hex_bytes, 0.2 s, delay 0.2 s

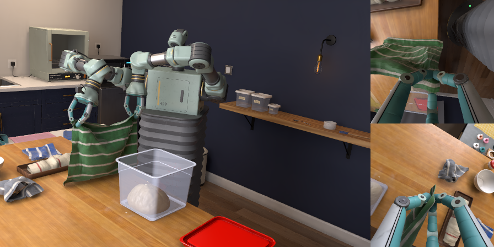R -393 411 1425, -25 86 -44, -73 13 67, 1, tips 0 -12 145, 6 3 144, -5 4 143. L -192 410 1627, -2 99 -17, 25 17 95, 0, tips 0 8 144, 6 -1 143, -8 -5 144. Base. Camera 1579, 2 25 97, 100 -9 0

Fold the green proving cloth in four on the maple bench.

7ED782841800800800FFF80080080080080080080080080078F7D383E81D7CE7EDFFF800800800800800800800800800800800800
